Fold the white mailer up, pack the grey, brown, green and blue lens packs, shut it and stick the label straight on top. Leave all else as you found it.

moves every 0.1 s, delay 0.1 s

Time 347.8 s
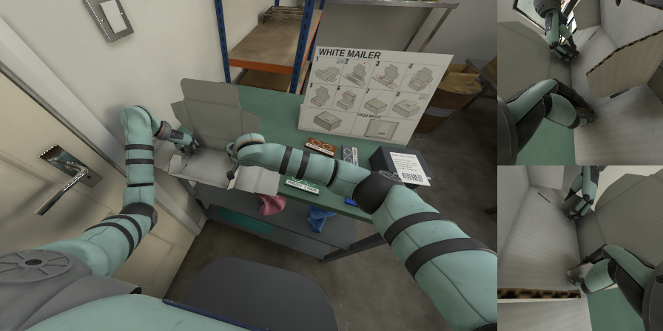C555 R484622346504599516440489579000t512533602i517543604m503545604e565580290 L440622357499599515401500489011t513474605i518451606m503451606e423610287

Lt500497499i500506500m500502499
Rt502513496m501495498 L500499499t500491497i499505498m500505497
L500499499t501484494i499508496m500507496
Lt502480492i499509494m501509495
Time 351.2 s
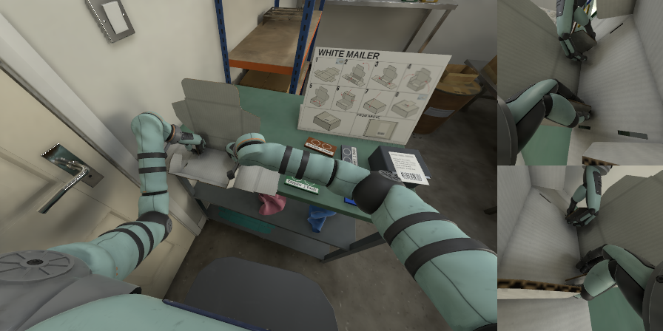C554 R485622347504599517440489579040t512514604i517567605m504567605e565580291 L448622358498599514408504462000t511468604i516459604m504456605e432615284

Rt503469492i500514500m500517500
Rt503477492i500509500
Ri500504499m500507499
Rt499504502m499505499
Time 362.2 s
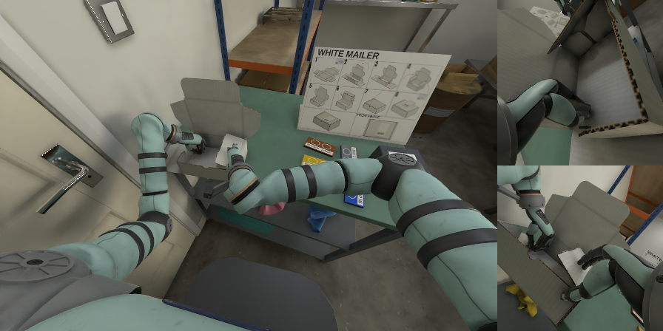C555 R483607331475589539499459591055t513506606i517574606m503574605e568571295 L448623358499599514408505462000t512467603i516457604m504456605e432615284

R496503502487497495500t500502499i500498500m500500501e496485505
R497504502486498495500t500504499i500498500e495486505
R498500503480499496500t500495499i500504500m501503501e495485504
R499496504475500497500m501503501
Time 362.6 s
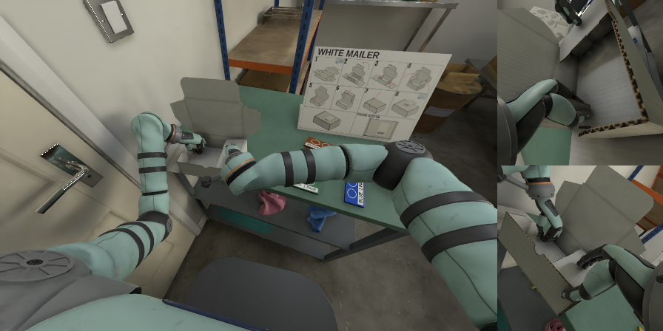C555 R482607331481596519493479598052t513509605i517572606m503575605e566564297 L448622358499599514408505462000t511467603i516457604m504456605e432615284

R500494504477497496500
R501495504481492496500m500502501
R504497504490484496500
R506499503498477496500
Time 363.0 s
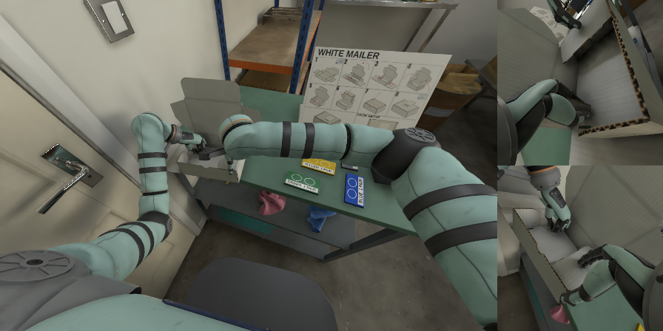C555 R482605332487598488484510598062t513502605i517576606m504577605e565558298 L449622358499599514408505462000t512467603i516457604m504456605e432615284

R507501503501474497500
R507501503502475497500
R505501502501484498500m499502501
hold
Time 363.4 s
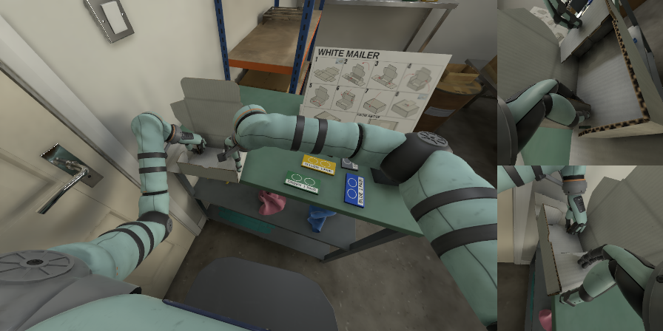C555 R485605332497599487450510586062t513502605i517576606m504577605e569559297 L449622358499599514408505462000t512467603i516457604m504456605e432615284

hold
hold
R500503505507494497500t500505500i500496500m499495500
R501505509515487496500t500510500i500491500m499489500
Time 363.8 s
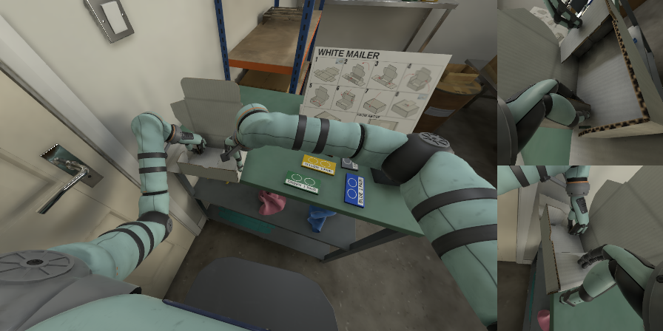C555 R486605333498599488447509584062t513502605i517576606m504577606e570560297 L449622358499599514408505462000t512467603i516457604m504456605e432615284

R502505509518484495500t500511500i500490500m500488500
R502505508518484495500t500510500i500490500m500495500
R502505507517484495500t500498500i500496500m500496500
R502504507517484495500t500501500m500499500
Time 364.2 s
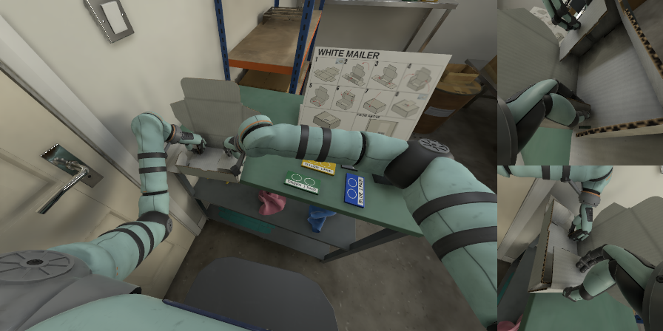C555 R486606337504599515428492569041t513511605i517565606m504565606e572563296 L449622358499599514408505462000t512467603i516457604m504456605e432615284

R501504508518484496500t500505499i500497499m500497499
R501503508518484496500t500509499i500495499m500496499
R502503507518485495500t500510499i500493499m500495499
R504503506518485495500t501510499i500493499m500496500
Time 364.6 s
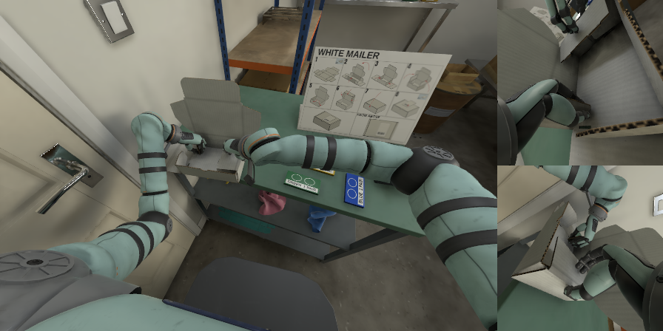C555 R487607341503591541413482546035t513515604i517563605m504561605e576566294 L449622358499599514408505462000t512467603i516457604m504456605e432615284

R503504506518484496500t501510499i500492499m500496500
R503504507518484496500t500510498i500492499m500495500
R503503508518484495500t500508498
R503503508516485495500t499505499i500496500m500498500
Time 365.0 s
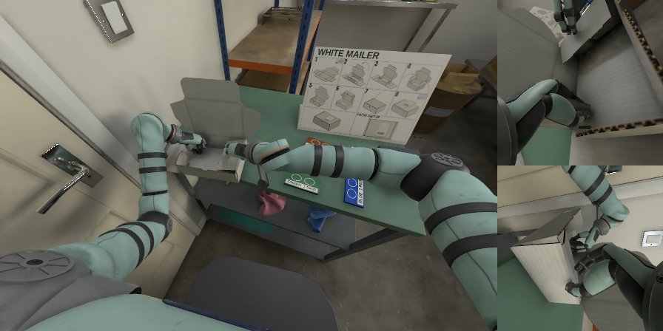C555 R488607344495576565404478518024t514520604i517558605m504556605e581568292 L448622358499599514408505462000t511467603i516457604m504456605e432615284

R502503505510491497500t499502500i500498500
R500503503t499500500i500499500m500501500
Rt499499500
Rt499499500i501500500m500502500
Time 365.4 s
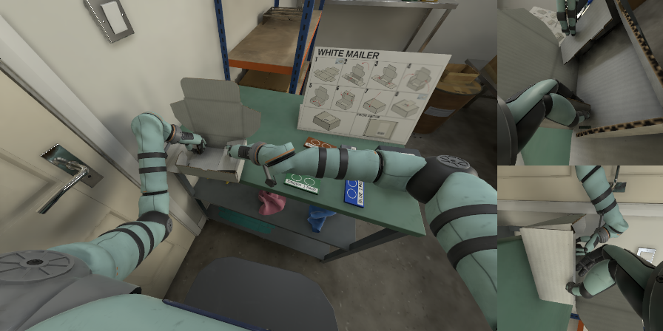C555 R489608345490568573402480505024t514519604i517557605m504555605e584568291 L448622358499599514408505462000t512467603i516457604m504456605e432615284

Rt499499500i501501500
R499506502499502497500t499500500i501500500m500500501
R498511503499505494500
R497513502499506494500
R497513501498506494500
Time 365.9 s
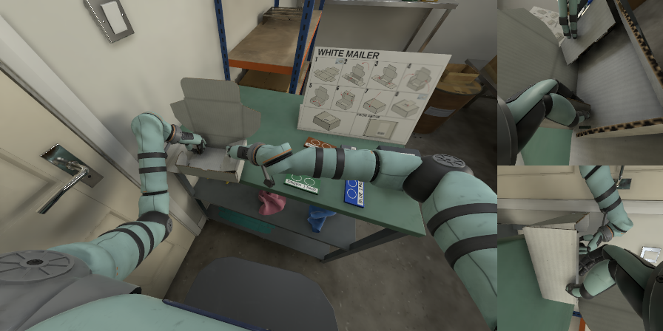C555 R489610346495569572402484508026t513518604i517559605m504556605e582569292 L448622358499599514408505462000t512467603i516457604m504456605e432615284

R498512501498506494500
R499511501499505494500t501501500
R499511500499505494500e488500503
R499510501499505494500
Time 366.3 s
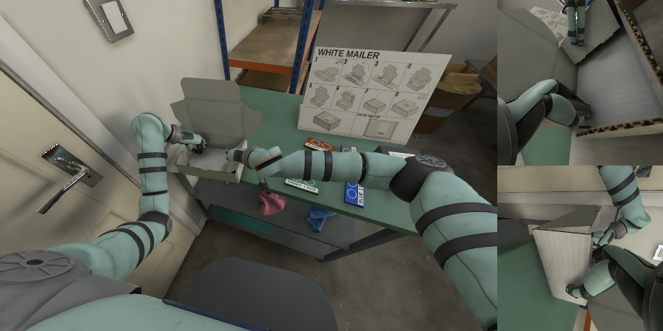C555 R488614346506570571402492517027t512517604i518559605m504556606e577570293 L449622358499599514408505462000t512467603i516457604m504456605e432615284

R499506501499504496500
hold
R500502500
hold
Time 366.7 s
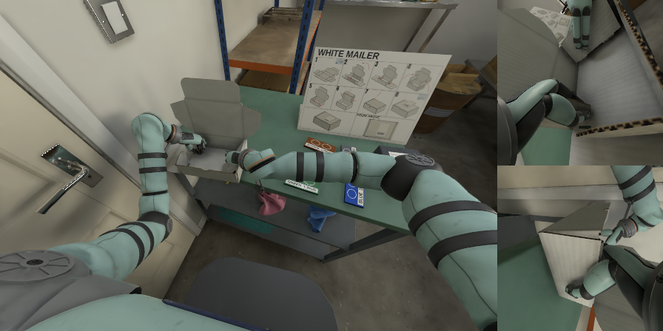C555 R488617346514571569402498522027t512517604i518559605m504556606e574570294 L449623358499599514408505462000t512467603i516457604m504456605e432615284

hold
R501501500t501504500i500496500m500499500
R502500500t502517497i499488498m500495498
R503500500t502519495i499487496m500494497
R503500500t502519495i500486496m500493497
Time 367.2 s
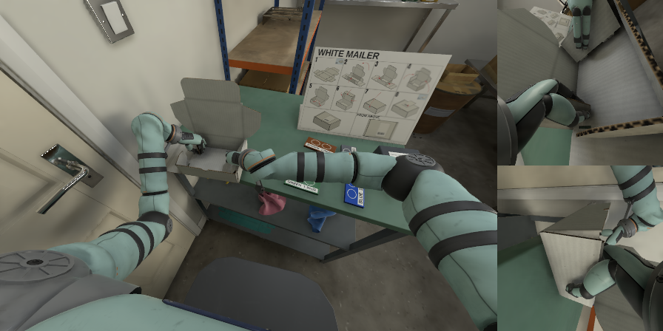C555 R489617346514571569402498522024t513520604i518558605m504555605e575570293 L449623358499599514408505462000t512467603i516457604m504456605e432615284

R502499500t502518494i500487496m500493498
R502499500i500487496
R502498500t502517494i499487496m500493498
R502498499500499501500t502518494i499486495m500492497
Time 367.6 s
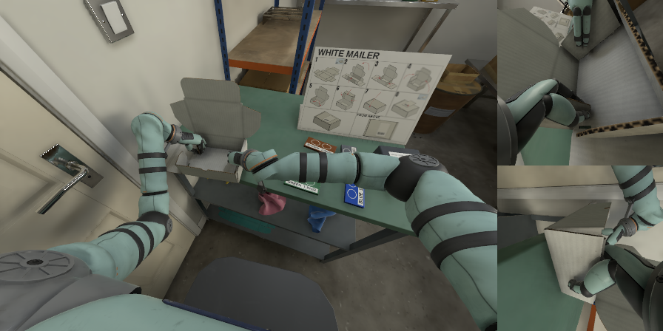C555 R490617346514571569402498522013t513526603i518553605m503552604e576570293 L449622358499599514408505462000t512467603i516457604m504456605e432615283

R502497500501497503500t502519494i499484495m500491497
R503497500502495505500t503519493i499483494m501490497
R503497500502494506500t503521492i499482493m501489496
R501496500501495505500t503521491i499481492m501488495
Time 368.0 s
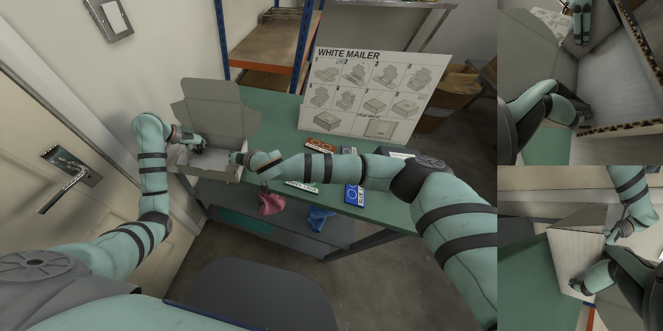C555 R491617345508570571402493517011t513529603i518552605m503551605e579571292 L449622358500599514408505462000t512467603i516457604m504456605e432615283

R501497500500499501500t503522491i498480492
R500499500499504497500t502523490i497480491m500488494
R499499500499506494500
R499499501499506494500t503524489i501480491m500487494
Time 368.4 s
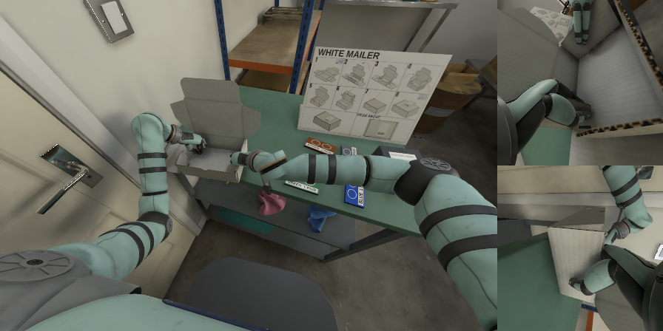C555 R491617345505571571402492516009t513529603i515551605m504550605e580571292 L449622358500599514408505462000t512467603i516457604m504456605e432615283

R499499500499504497500t503525488i499480490
Rt503526487i497480490
Rt503528486
Rt504528485i500480490m501488494
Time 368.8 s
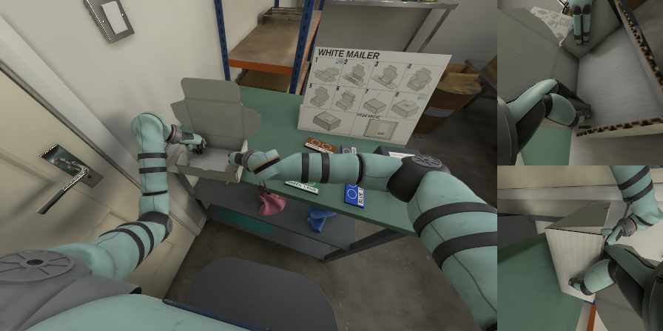C555 R491617345513571569402497521008t513529603i517549604m504549605e577570293 L449623358499599514408505462000t512467603i516457604m504456605e432615283

Rm500489494
R500502500t502522490i499484493m500492496
R500505500t501514495i500489496m499494498
R501506501t502511496i501491497m501495498
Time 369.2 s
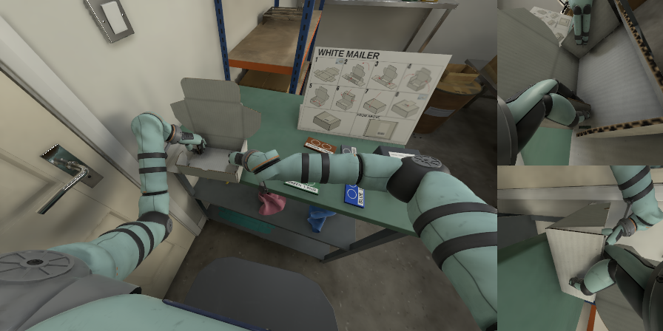C555 R491617345513571569402497521007t513529603i516549604m503549605e577571293 L449623358499599514408505462000t512467603i516457604m504456605e432615283

R501509501t502509497i501492497m501496498
R501511501t502507498i500494498
R501511501t503505499i500494498m500497499
R501511501i500495499
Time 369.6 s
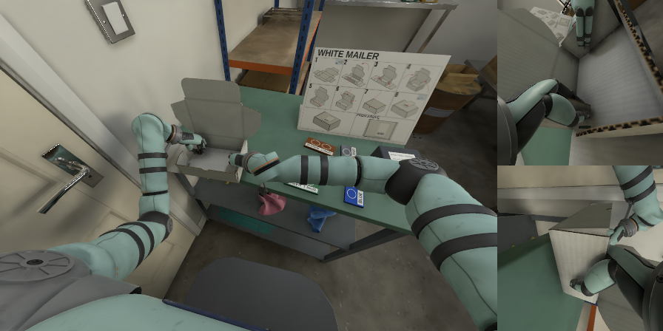C554 R491619346513570570402497521009t510528603i518550605m504550605e577572293 L449623358499599514408505462000t512467603i516457604m504456605e432615284

R501511501t503505499i500496499
R502512502t503505499m500497499
R502512502
R502512502t503505499i500496499
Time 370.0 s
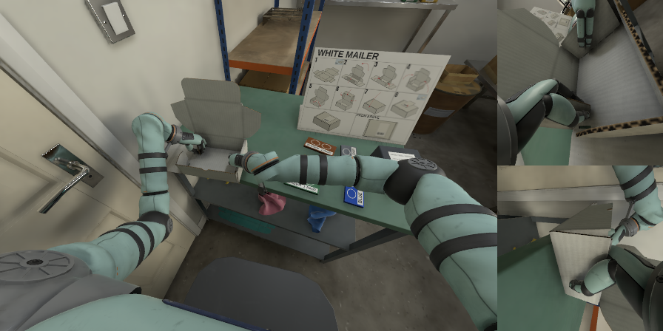C554 R490619346513572568402496522011t510527604i517551605m503550605e576572293 L449623358499599514408505462000t511467603i516457604m504456605e432615284

R502512502
R502512502503500498500t503505499
hold
Rt503504499i500496499
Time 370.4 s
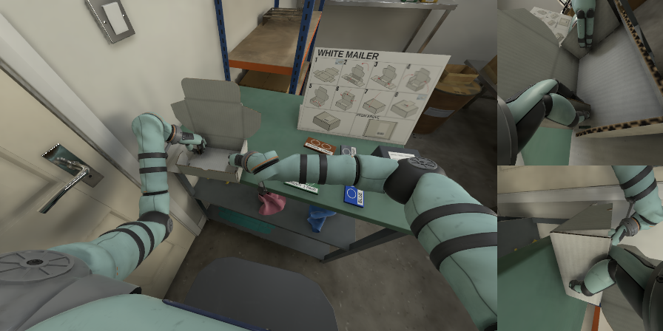C554 R490620345513573567402497522012t511526604i517551605m503550605e576572293 L449623358500599514408505462000t511467603i516457604m504456605e432615284

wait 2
R503513502
R503514502
R503514503
R503515503
hold
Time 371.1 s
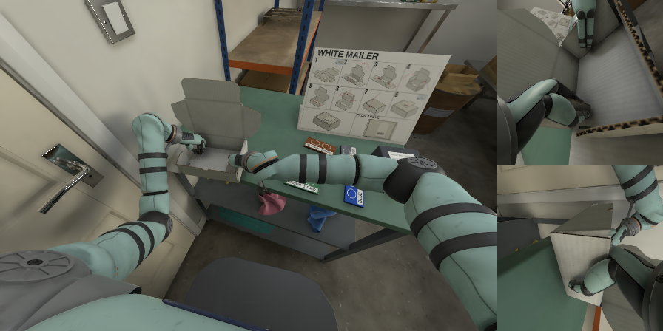C554 R490620346513574566402497522012t511526604i517551605m503550605e576571294 L449623359500599514408505462000t511467603i516457604m504456605e432615284

hold
hold
hold
R503515503
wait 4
R504513503t503514496i500491497m500495498
R505511503507499498500t505527488i499482492m501490495
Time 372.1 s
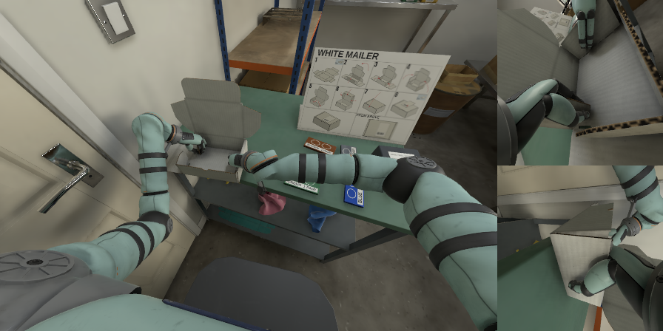C554 R490620345513574566403498522012t511526604i517551605m503550605e576571294 L449623359500599514408505462000t511467603i516457604m504456605e432615284

R506509503508499498500t506536480i499476487m501487493
R506508503508499499500
R506506503509499499500i501477488m500487494
R507505503509498500500
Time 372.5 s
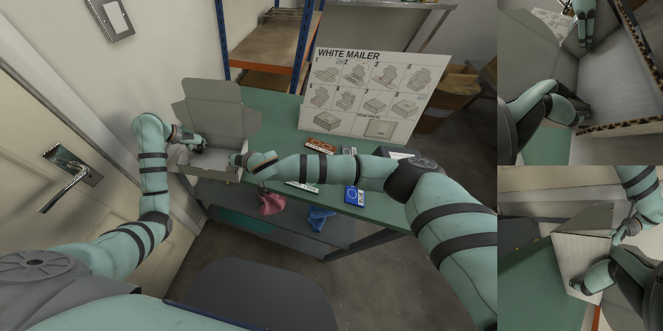C554 R491620345514572567403498523008t513529603i517549604m504549605e576571293 L449623358500599514408505462000t512467603i516457604m504456605e433615284

R507504503509496502500t505534481
R507503503509493504500
R508502502509491506500
R508502502509491507500
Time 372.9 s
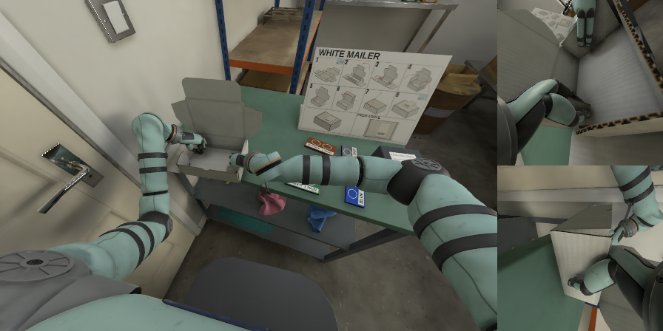C555 R492619345510571570402495519007t514527604i517547604m502547605e579572292 L450622358500599514408506462000t512467603i516457604m504456605e433615284

R506504501507496503500
R504505501506500498500
R503506501505502496500
R503507501505503496500
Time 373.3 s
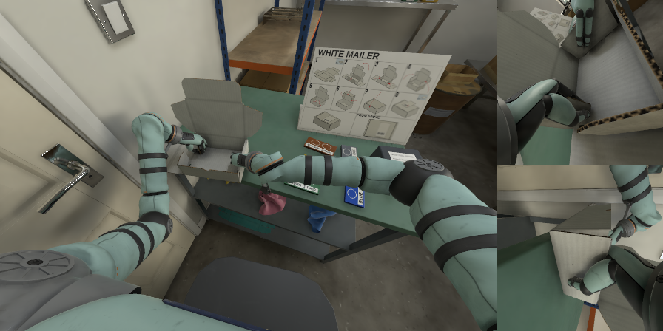C554 R492619346510570570402495519007t515528604i517547604m502548605e579572292 L449623358500599514408505462000t513466603i516457604m504456605e433615284

R503507501505502498500
hold
hold
R503505502
R503503501
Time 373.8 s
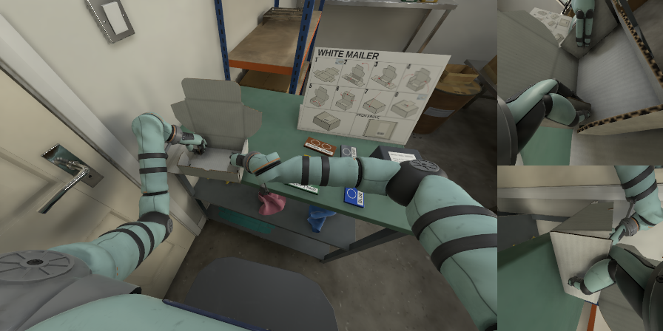C554 R492619346513570570402497521007t514529604i517548605m502549605e577573292 L449623358500599514408505462000t513466603i516457604m504456605e432615284

R502501501
R502500501
hold
R502500501
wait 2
R502501501t502529485i499481491m502489495
R502504501t500522490i499486494m502492496
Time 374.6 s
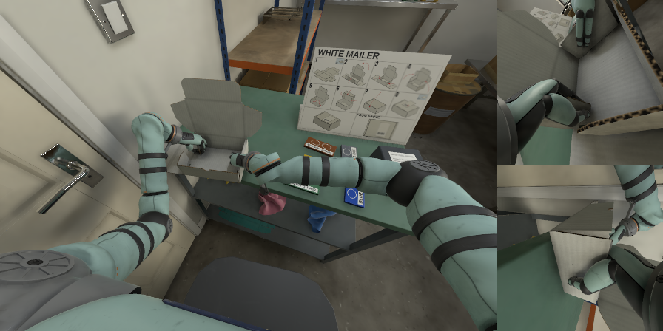C555 R492619346513570571402497521007t515529604i517548605m502549605e578573292 L449623358500599514408505462000t513466603i516457604m504456605e432615284

R502507501t500518493i499489495m502493497
R502510501t499515494i499490496m501494497
R502512502t500513496i500492497m500495498
R503513502t500511496i500493498
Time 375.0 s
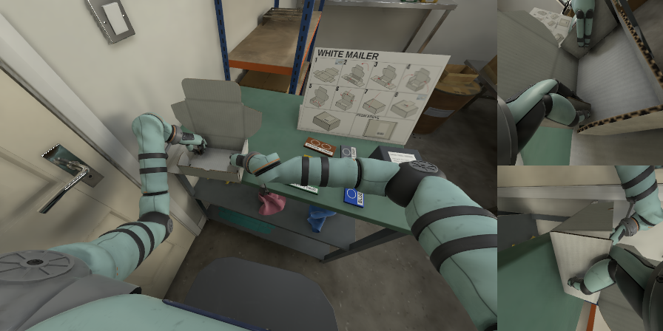C554 R491619346513570570402497522008t514528604i517549605m504549605e577573292 L449623358500599514408505462000t512466603i516457604m504456605e432615284

R503513502t500510497i500494498
R503514502t500509497m500496498
Ri500494498
Rt500508497
Ri500495498
R503513503506499498500m501496499
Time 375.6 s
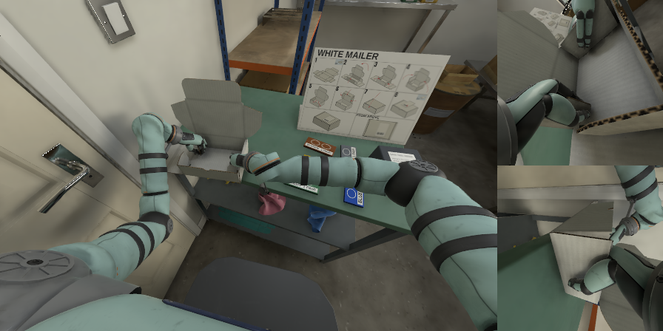C554 R491619346513571569403497522009t513528604i517549605m503549605e577573293 L449623358500599514408505462000t512466603i516457604m504456605e432615284

hold
Rt500507498
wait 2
R502510502506500498500t500504499i500498499m500498499
R502507502506501497500t500501500i500500501m499500500
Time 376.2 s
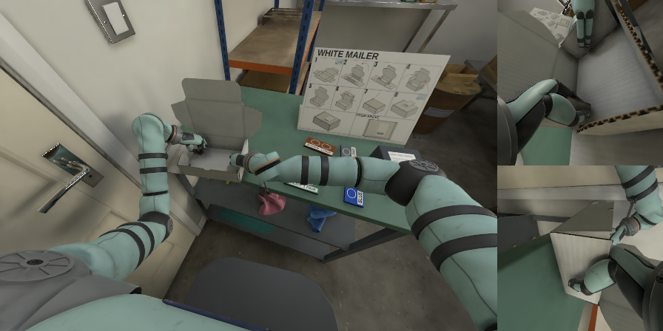C554 R491619346513571569402497522009t513527604i517549605m504550605e577573293 L449623358500599514408505462000t512466603i516457604m504456605e432615284

R502503502506501497500t500499500i500501500m500501500
R501500502505501497500t500498500i500501500m500501500
R500497502504502497500t500497500i500501499m501501499
R500495501504502497500t500499500
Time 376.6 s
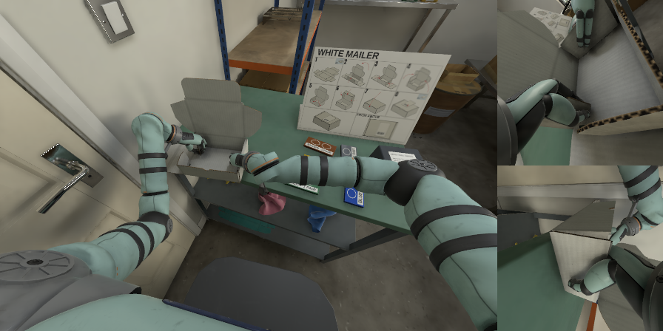C554 R492618346517569570403500523013t513527604i517553605m503552606e576573293 L449622358500599514408505462000t512466603i516457604m504456605e432615284

R500496501
Ri500497499
Rm500498499
R499500500500500500500
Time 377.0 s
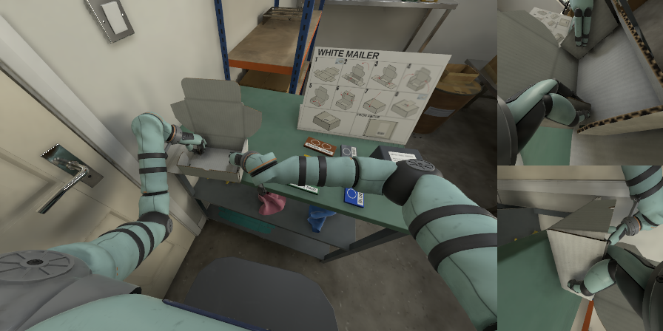C554 R492617346520567572403501525016t513526604i517555605m504554606e576573293 L449622358500599514408505462000t513466603i516457604m504456605e432615284

Ri499496499m499497499
R500500501
Rt500501501i501500500m500499500
R499499501497500501500t500503500i501501500m501500500
R497497500494500502500t500504500m500501500
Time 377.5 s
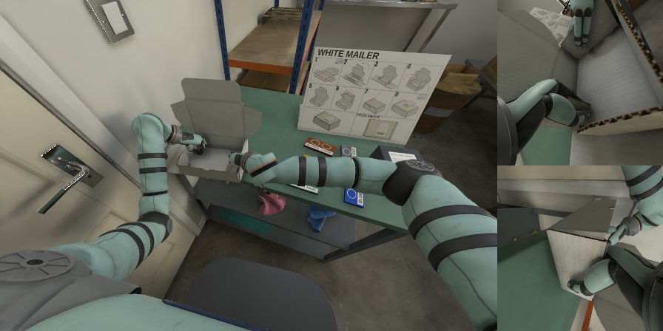C554 R492617346519567572403501525015t513526604i517554605m503553605e576573293 L449623358500599514408505462000t513466603i516457604m504456605e432615284

Rt500505500i500501500
Rt500506498i500496499m500497499
Rt502521491i500485495m500491496
Rt504533482i499476490m501486494
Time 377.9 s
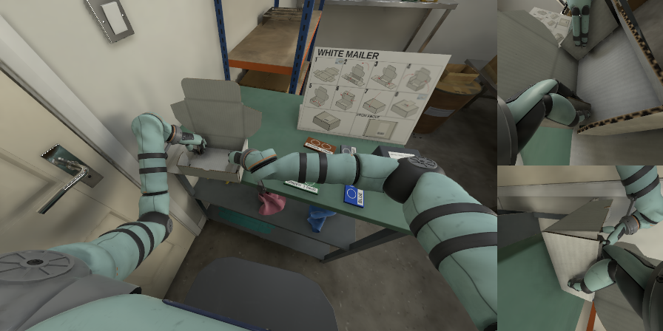C554 R491616345518571568403501525016t513527605i517556605m503555606e575571293 L449623358500599514408505462000t513467603i516457604m504456605e432615284

R499499500500498502500t505535479i499477490m500487494
R498498500501496504500t505533480i498484492
R498498500501495505500i498483492m500490496
R498497500501494505500
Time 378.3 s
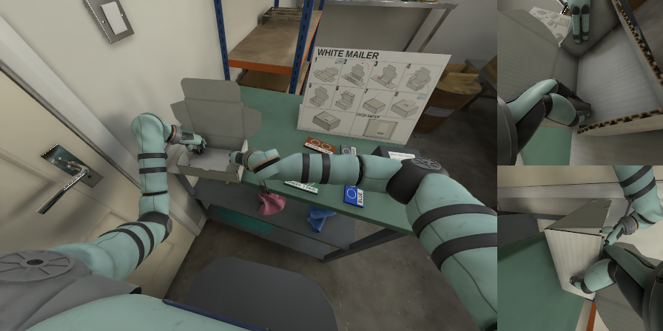C554 R492616345514571569403498523003t513532603i519548603m503549603e577572292 L449623358499599514408505462000t512467603i516457604m504456605e432615284

R498497500501494505500
R498498500501494505500m501489495
R498498501502495505500
R498498501502495505500
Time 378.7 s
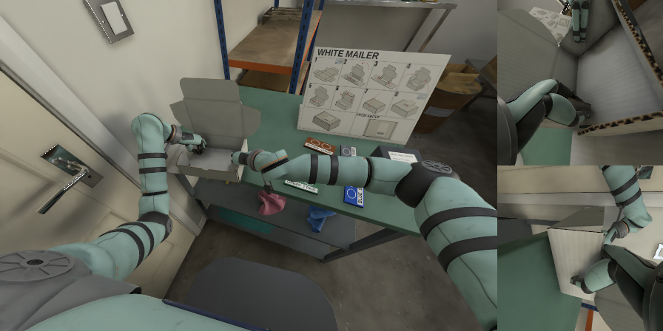C554 R492616345503570571401490514003t512533603i514548603m503549604e581572291 L449622358499599514408505462000t512467603i516457604m504456605e432615284

hold
R497498501500499502500
L497511500
hold
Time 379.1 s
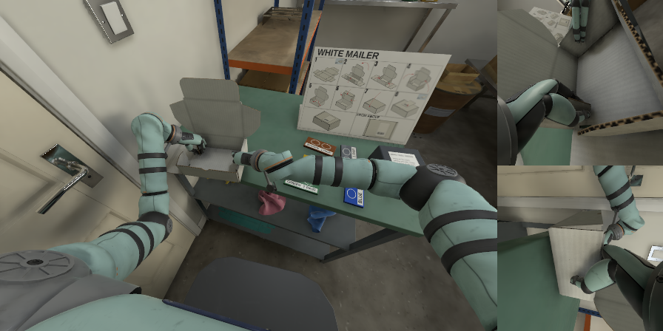C554 R492616345497569572401486510003t512533603i514548603m503549605e583573290 L449622358499599514408505462000t512467603i516457604m504456605e432615284

hold
R496499501500503497500
R496500501499506494500
R495501501498507493500
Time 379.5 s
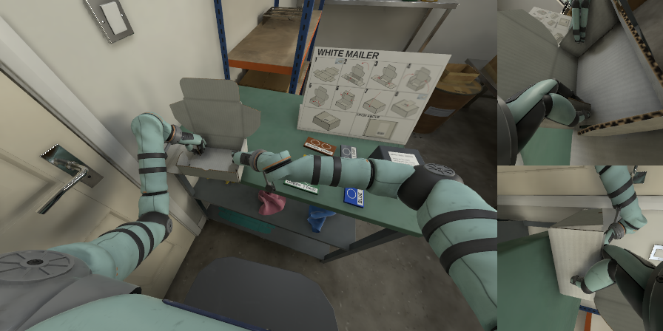C555 R492616345502570571401489513003t512533603i514548604m503549605e582573290 L448622358499599514408505462000t512467603i516457604m504456605e431615284

R495501501498508493500
R496499500499505495500
hold
hold
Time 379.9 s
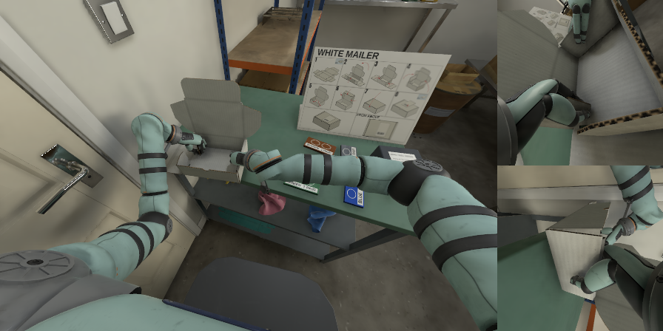C554 R492617345514571570402498521003t512533603i514548603m503549604e578572292 L449623358499599514408505462000t512467603i516457604m504456605e432615284

R497500501t504530483i502484492m501491495
R497502501t502523488i503488495m500493496
R497505500t501517493i501494498m500496498
R497508500t500513495i496499499m500498499
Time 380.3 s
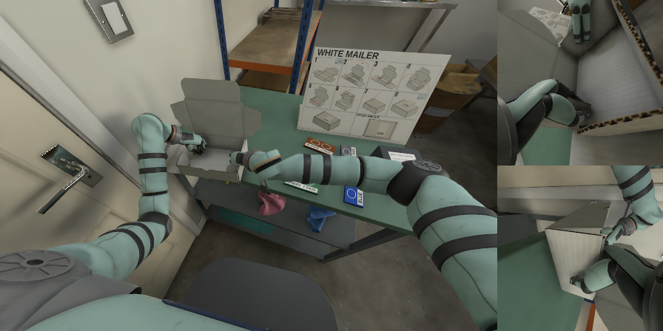C554 R492617346513570570402497521003t513532603i521547603m503549604e577572292 L448623358499599514408505462000t512467603i516457604m504456605e432615284

R498510500t501510497i498500500
R498510501t503508497i499501500m500499499
R498510502t505507498
R498510502t505506498m500499500
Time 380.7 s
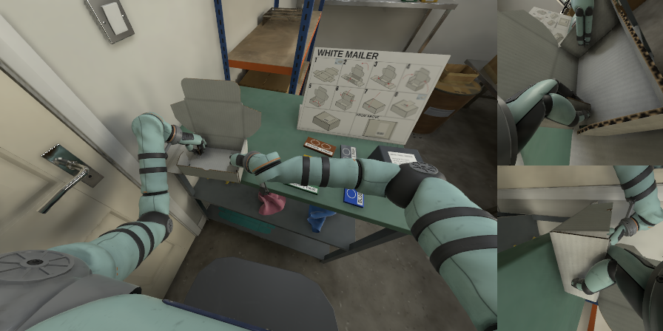C554 R491619345513571569402497522006t508531603i518549604m503549604e577574292 L449623358499599514408505462000t512467603i516457604m504456605e432615284

R498511502t505506499m500500501
R499511502
R499512502t504506499i500501500
hold
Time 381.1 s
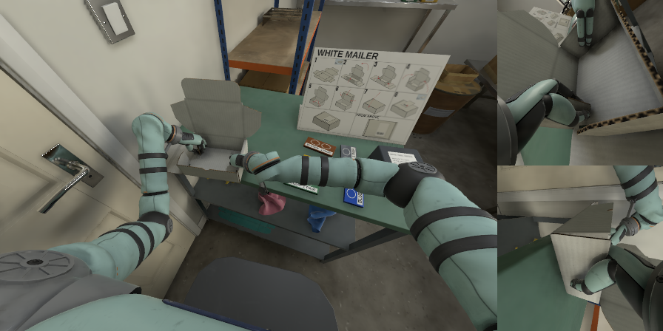C554 R491620345513573568402497522007t509529604i518549604m503550605e577574292 L449623358499599514408505462000t512467603i516457604m504456605e432615284

R500512503
R500512503
hold
Rt504506499
